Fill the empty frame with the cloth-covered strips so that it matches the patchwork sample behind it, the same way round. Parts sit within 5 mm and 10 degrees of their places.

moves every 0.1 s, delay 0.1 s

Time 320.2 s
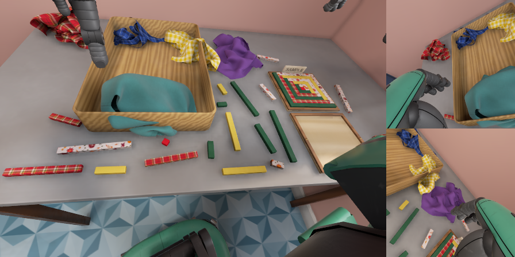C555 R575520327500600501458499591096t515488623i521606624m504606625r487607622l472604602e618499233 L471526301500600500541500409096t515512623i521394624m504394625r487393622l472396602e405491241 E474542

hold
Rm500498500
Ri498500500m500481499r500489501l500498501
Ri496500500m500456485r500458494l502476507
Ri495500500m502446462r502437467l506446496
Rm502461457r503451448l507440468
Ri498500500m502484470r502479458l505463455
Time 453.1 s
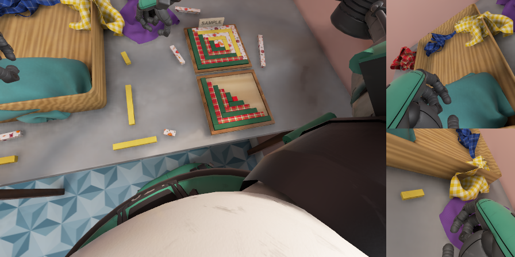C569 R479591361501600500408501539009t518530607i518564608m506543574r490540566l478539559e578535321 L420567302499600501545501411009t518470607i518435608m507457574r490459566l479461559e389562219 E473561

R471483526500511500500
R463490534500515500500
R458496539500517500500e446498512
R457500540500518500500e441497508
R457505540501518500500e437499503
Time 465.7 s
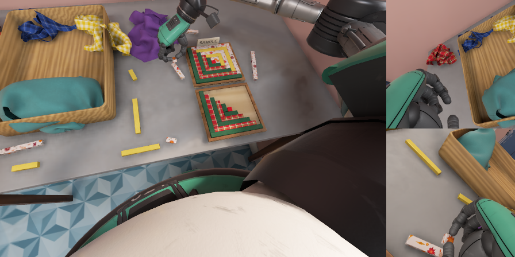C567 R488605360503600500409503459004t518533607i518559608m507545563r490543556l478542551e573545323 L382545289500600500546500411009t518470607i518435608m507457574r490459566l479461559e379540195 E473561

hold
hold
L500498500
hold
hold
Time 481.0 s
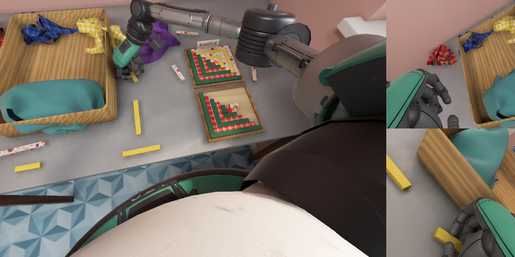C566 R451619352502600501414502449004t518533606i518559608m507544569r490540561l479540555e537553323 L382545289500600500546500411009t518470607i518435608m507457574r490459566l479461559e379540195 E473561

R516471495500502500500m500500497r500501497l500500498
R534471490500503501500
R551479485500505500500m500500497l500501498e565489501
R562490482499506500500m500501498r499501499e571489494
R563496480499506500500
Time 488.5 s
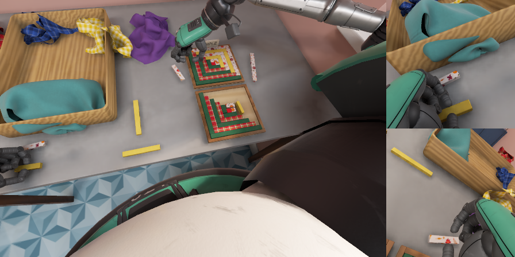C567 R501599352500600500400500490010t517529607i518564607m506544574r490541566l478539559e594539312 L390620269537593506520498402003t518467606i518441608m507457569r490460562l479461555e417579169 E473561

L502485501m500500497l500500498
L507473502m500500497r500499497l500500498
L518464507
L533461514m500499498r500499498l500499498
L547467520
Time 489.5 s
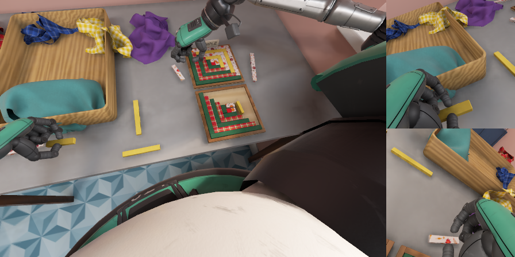C566 R501599352500600500400500490010t517529607i518564607m506544574r490541566l478539559e594539312 L424601282537593505520498402004t518467606i518441608m507455563r490458556l478459551e414581174 E473561

L562499525e515522533
L561499525e519522536
L561500525e524522538
L562500525e528520540
L562500525e531517540
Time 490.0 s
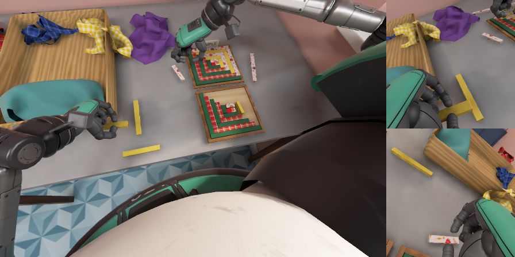C566 R501599352500600500400500490010t517529607i518564607m506544574r490541566l478539559e594539312 L456601295537593505520498402004t518467606i518441608m507455562r490457556l478459551e422591192 E473561

L562499525e533513539
L562499525e530508539
L562498525501500499500e514501545
L561499525e500494552
L560500524e507492551
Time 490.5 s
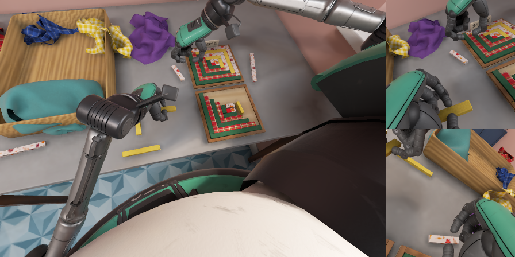C566 R501599352500600500400500490010t517529607i518564607m506544574r490541566l478539559e593539312 L488600308537593506520498402004t518467606i518441608m507455562r490457556l478459551e436597213 E473561

L560500524e526492543
L561500525e533490540
L562500525e524482547
L561502525e515473554
L556510524e512469551
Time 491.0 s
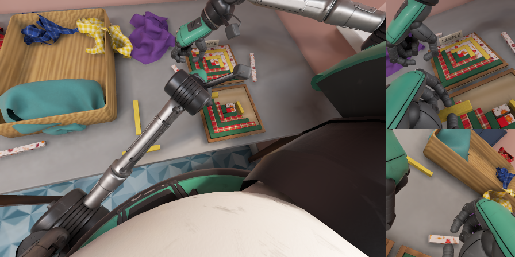C566 R501599352500600500400500490010t517529607i518564607m506544574r490541566l478539559e593539312 L520601320537593506520498402004t518467606i518441608m507455562r490457556l478459551e446591238 E473561

L548521521500499499500e513471541
L535528515e510477528
L520529508e504485516
L507522504e499492508
L501511501
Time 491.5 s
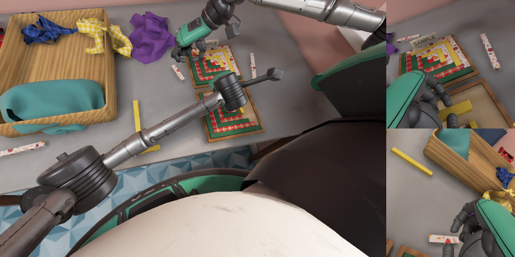C567 R501599352500600500400500490010t517529607i518564607m506544574r490541566l478539559e593539312 L539612328537593506520499402004t518467606i518441608m507455562r490457556l478459551e452578256 E473561

L499503500500500499500
hold
L500500500
L500502500
L500507499500499500500e499499501
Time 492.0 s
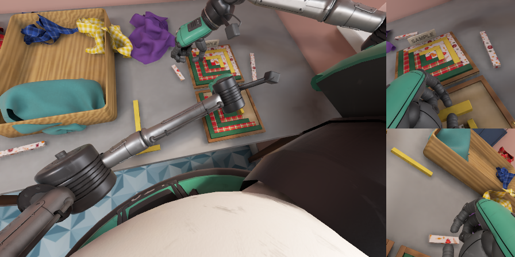C567 R501599352500600500400500490010t517529607i518564607m506544574r490541566l478539559e594539312 L539614328537592506520499402004t518467606i518441608m507455562r490457556l478459551e452577257 E473561

L500511499500498500500e498497503
L500509500e497496504
L498505497e495498502
L495502492e491502499
L494500490t501497498i501504498
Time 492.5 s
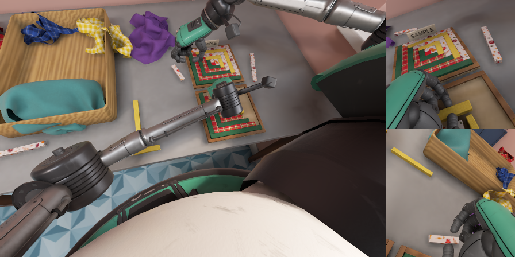C567 R501599352500600500400500490010t517529607i518564607m506544574r490541566l478539559e594539312 L538618327537592507522499402004t518467606i518441608m507455562r490457556l478459551e450576258 E473561

L496499494t499500500i500501500
Lt500501500i500499500
Lt500502500i500498500
Lt500503500i500497500
Li499496500m500501505r500502504l500501501
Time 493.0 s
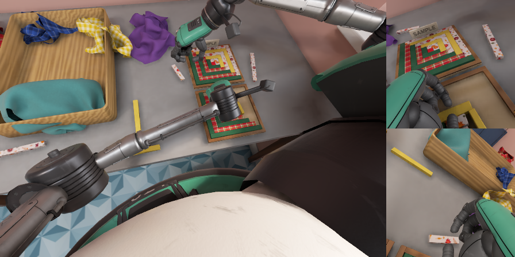C567 R501598352500600500400500490010t517529607i518564607m506544574r490541566l478539559e594539312 L537617325537592507522498402007t518469606i518439608m507455562r490457556l478459551e448577257 E473561

Lm500501506r500501504l501502505
Li500498499m500500506r500502507l501501504
Lm500500506
L500497500m500501505r500499503l500500502
L500494500m500501504r500500502
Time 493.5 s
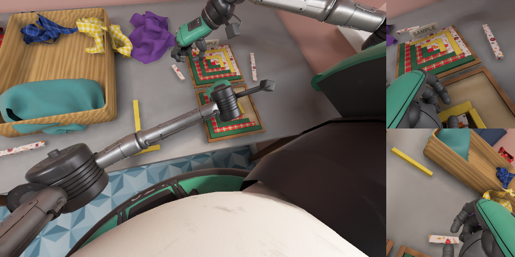C567 R501598352500600500400500490010t517529607i518564607m506544574r490541566l478539559e594539312 L537617325537592507522498402010t518470606i518436608m507456571r490460563l478460556e448577257 E473561

L499484499r500500502l500500502
L497471499e492487511
R496502503500494500500 L489457499500501501500r500500501l500500502e480471523
R488505508500484499500 L478447498500502502500e468460528
R480515512500475499500 L465445496499503503500l501500501e457451526
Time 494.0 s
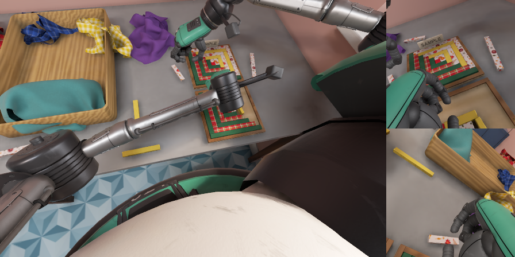C566 R500599353500600500401500485010t517529607i518564607m506544574r490541566l478539559e592540313 L534604325537593507521499402009t518470607i518436608m507457574r490459565l478460558e444572262 E473561

R476529514500471498500 L455449494499504504500e452454516
R480537511501475498500 L447456492499505505500l501501501e450465502
R489533505501485499500 L442465490498505506500e450477490
R497522501 L437473490498506506500e449483482
L435481490499506507500e450492473
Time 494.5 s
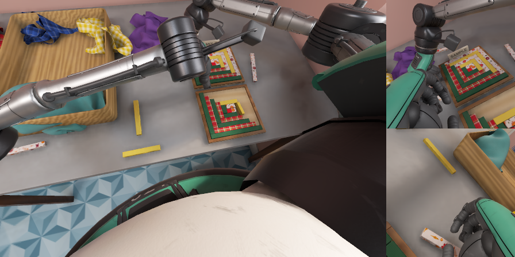C567 R492614358502600500414502449010t517529607i518564607m506544574r490541566l478539559e573549321 L509582321530595504515500401009t518471607i518436608m507457574r490459566l479461560e421553267 E473561

L433489490499506507500
R500499500 L432494490499506507500
R500500499500500500500 L431498489499506507500
L431500489499506507500
L431500489500506507500e462486450
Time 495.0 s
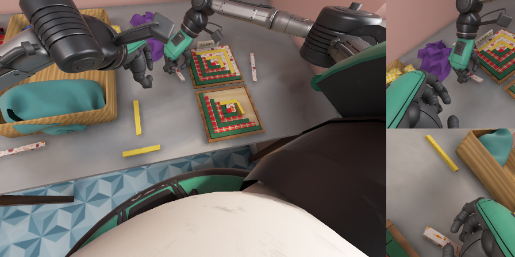C566 R492615358502600501414502449010t517529607i518564607m506544574r490541566l478539559e572550321 L474578316519598501504500400009t518471607i518436608m507457574r490459566l479461560e396549250 E473561

L432500489500506506500e467484448
L432499489500506506500e474484448
L432499490500506507500e480484449
R500500500 L434499490500506507500
L438500490500505506500
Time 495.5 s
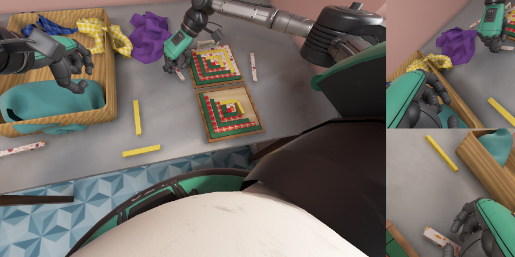C566 R492615358502600501414502449010t517529607i518564607m506544574r490541566l478539559e572550321 L439578311507600500493501400009t518471607i518436608m507457574r490459566l479461560e381542223 E473561

L447500491500504505500
L459500493501503504500
L474500496501502503500
L489500499500501501500
L498500500
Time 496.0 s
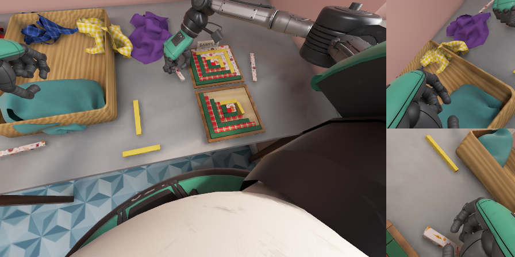C566 R492615358502600501414502449010t517529607i518564607m506544574r490541566l478539559e572550321 L417578307500600501487501401009t518471607i518436608m507457574r490459566l479461560e377537207 E473561

hold
hold
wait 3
L501499500
hold
hold
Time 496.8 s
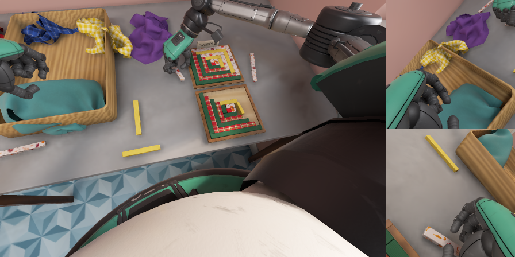C566 R492615358502600501414502449010t517529607i518564607m506544574r490541566l478539559e572550321 L418578308500600501487501401009t518471607i518436608m507457574r490459566l479461560e377537206 E473561

hold
R509488494500501500500
R521478486500502500500
R538478475500504500500
R550487465500505500500
R557494461500506500500
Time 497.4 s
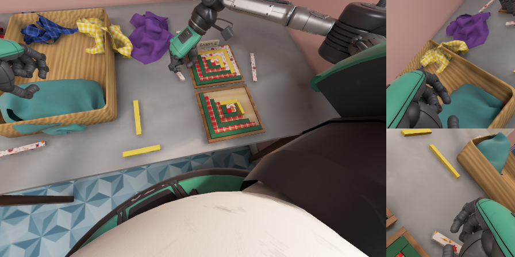C567 R500609353502600501412502452010t517529607i518564607m506544574r490541566l478539559e583546317 L418578308501600501487501401009t518471607i518436608m507457574r490459566l479461560e378537206 E473561

R559498460499506500500
R559500460499506500500
R558501460499506500500
R555503462500506500500
R550506465499506500500e522462460
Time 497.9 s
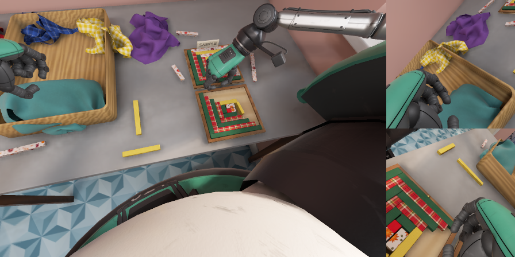C567 R528607333502600502408502461010t517529607i518564607m506544574r490541566l478539559e609529296 L418578308501600501487501401009t518471607i518436608m507457574r490459566l479461560e377537206 E473561

R538511474499504500500e514476470
R525514484500503500500
R512511492
R504504497
hold
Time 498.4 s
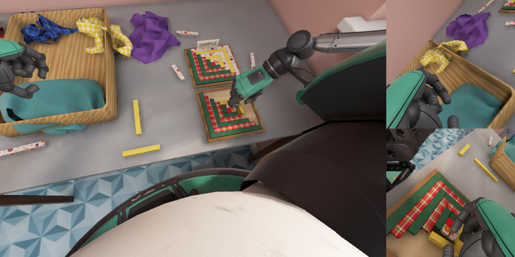C567 R545612321502600502405502468010t517529607i518564607m506544574r490541566l478539559e616517283 L418577307501600501487501401009t518471607i518436608m507457574r490459566l479461560e377537206 E473561

L500500499
R500500500
R500505500499500500500
R500510500
R500510500
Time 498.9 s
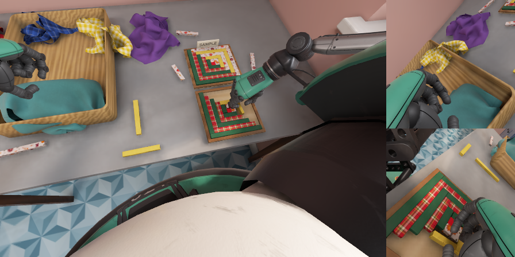C567 R546614321502600501405502468010t517529607i518564607m506544574r490541566l478539559e616518284 L418577307500600501487501401009t518471607i518436608m507457574r490459566l479461560e377537206 E473561

R500507500t500503500i500498501
R500504500t500505500i500495501
hold
Rt500503500i501494500
Ri501494500
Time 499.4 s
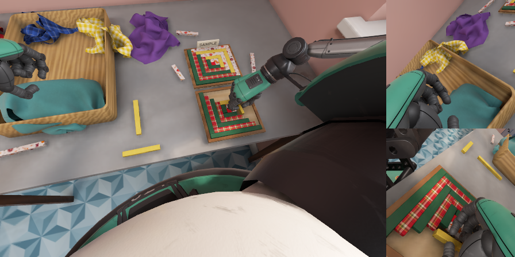C567 R546617321502600501405502468003t517534607i518560608m506544574r490541566l478539559e615519285 L418578307500600501487501401009t518471607i518436608m507457574r490459566l479461560e377537206 E473561

Rt500502500i501494500
Rt500502500
Rt500500499i500498498
Rt501502497i501496496m500500498r500500498l501500498
Rt501505496i501494495m500500497r500500497
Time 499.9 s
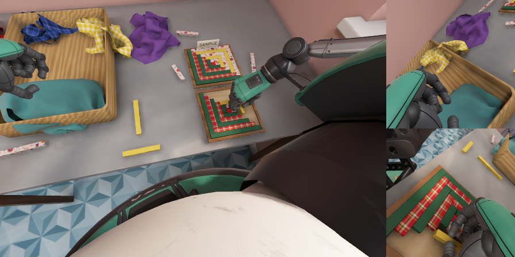C567 R546617321502600501405502468000t517534607i519555608m506544574r490541566l478539559e615519285 L418578307500600501487501401009t518471607i518436608m507457574r490459566l479461560e377537206 E473561

Ri501495497m500500497l501500497
Rt500506497i501493497m500500497r500500497
Rm500500497r500500497l500500498
Rm500500497r500500497l500500498
R500500501
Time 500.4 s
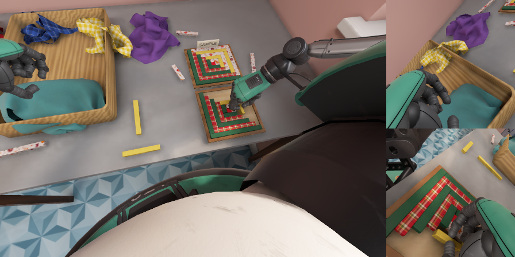C567 R546617321502600501405502468000t518534606i519555608m506544569r490540561l479540555e615519285 L418578307500600501487501401009t518471607i518436608m507457574r490459566l479461560e377537206 E473561

R500499502m500500497r500500497l500501498
hold
R500499502t501506497m500500497r500501497l500501498
R501499501500501500500
R502499500500503500500m500501498l500501498
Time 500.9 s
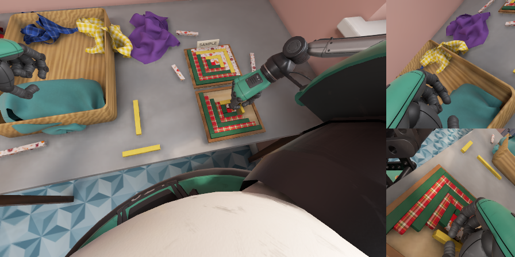C567 R546616322502600501405502468000t517534606i519555608m506544565r490541557l478541552e615520285 L418578307500600501487501401009t518471607i518436608m507457574r490459566l479461560e377537206 E473561

R505500499500507500500r499501499
R508500500500509500500
R506501500500506500500
Rt500505498i501495498r500501500
R500501500t500502499i500498499
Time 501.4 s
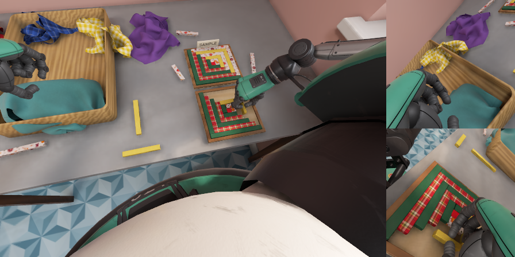C567 R548617322502600501403502477001t518534606i519555608m506545563r490542556l478542551e616517283 L418577307500600501487501401009t518471607i518436608m507457574r490459566l479461560e377537206 E473561

Rt500499500i500501500r500499500
Rt500498500r500499500
Rt500497500i500502500
Rt500497500i499503500
Rt500495500i499508499m500499503r500499502l500499501
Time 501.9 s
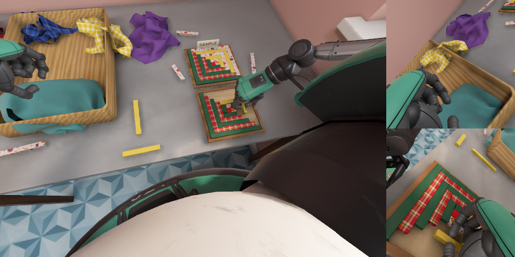C567 R548617322502600501403502477004t517532606i519557608m506545563r490541556l478542551e616517283 L418578307500600501487501401009t518471607i518436608m507457574r490459566l479461560e377537206 E473561

Rt500497500m500499506r500499504l501497503
Rt500499500m500500506l501498505
Rt500501500m500500506r500500506
Rm500500505l500500502
Rm500499503r500500504l500500502
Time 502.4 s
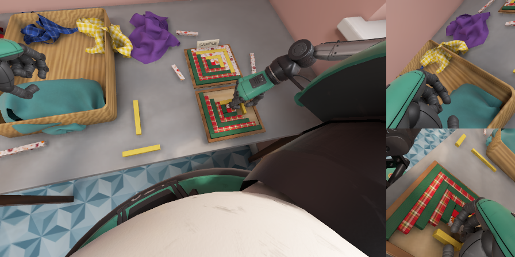C567 R548617322502600501403502477010t517529606i518564608m506544571r490540562l479539556e616517283 L418577307500600501487501401009t518471607i518436608m507457574r490459566l479461560e377537206 E473561

Rm500500502
Rr500500502l500500502
hold
Rl501500502
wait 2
R498499499
R495499498
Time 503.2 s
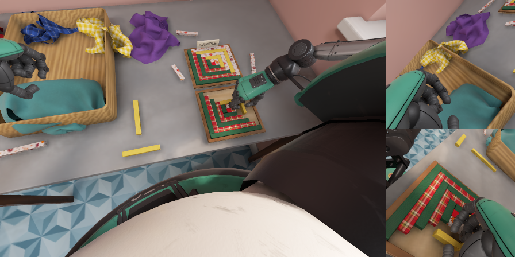C567 R548617322502600501403502477010t517529606i518564608m506544574r490540566l479539559e616517283 L418578307500600501487501401009t518471607i518436608m507457574r490459566l479461560e377537206 E473561

R494499498
R494499499
R495499499
R495500499
R496500499
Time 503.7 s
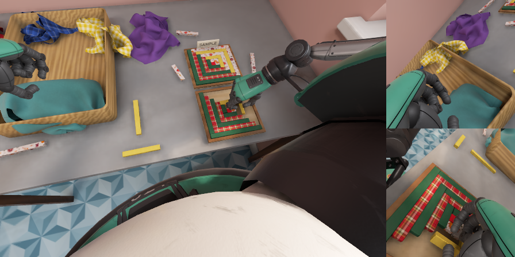C567 R545616321502600501403502477010t517529606i518564608m506544574r490540566l479539559e616518284 L418578307500600501487501401009t518471607i518436608m507457574r490459566l479461560e377537206 E473561

R496500499
hold
hold
R500499500
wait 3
R500497500
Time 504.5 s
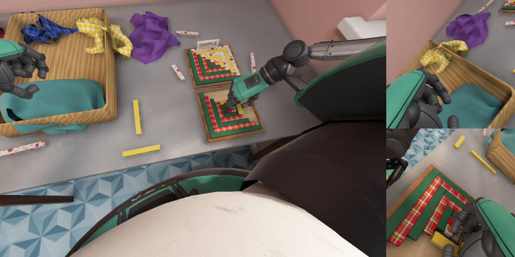C567 R544616321502600501403502477010t517529606i518564608m506544574r490540566l479539559e616518285 L418578307500600501487501401009t518471607i518436608m507457574r490459566l479461560e377537206 E473561

R498492501
R490483507500499500500
R479478515500497500500
R463481526500494500500
R451489536500491500500
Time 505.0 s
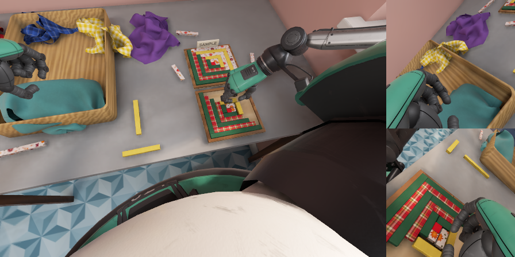C566 R538610325502600501403502474010t517529606i518564608m506544574r490540566l479539559e615519286 L418577307500600501487501401009t518471607i518436608m507457574r490459566l479461560e377537207 E473561

R444495541500490500500
R442499541500490500500
R442499540500491500500e451538545
R443500540501491500500e445530542
R447504538501491500500
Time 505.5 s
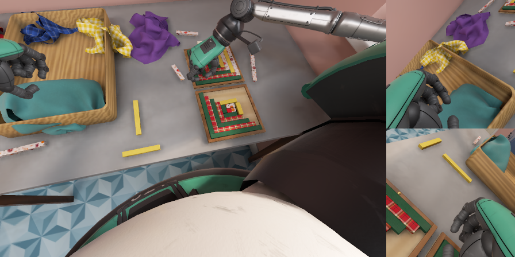C567 R510607345502600500409502459010t517529606i518564608m506544574r490540566l479539559e598540308 L418578307500600501487501401009t518471607i518436608m507457574r490459566l479461560e377537206 E473561

R452511533501492500500
R466517525501494500500
R480519515501496500500
R493514506
hold
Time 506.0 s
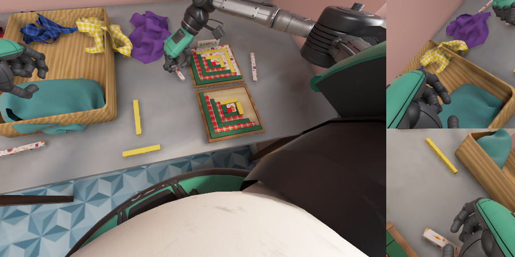C567 R492614358502600500414502449010t517529606i518564608m506544574r490540566l479539559e573550321 L418577307500600501487501401009t518471607i518436608m507457574r490459566l479461560e378537206 E473561

R501501500
hold
R500501500
R500505500501500501500
R500510500501499501500
R500510500
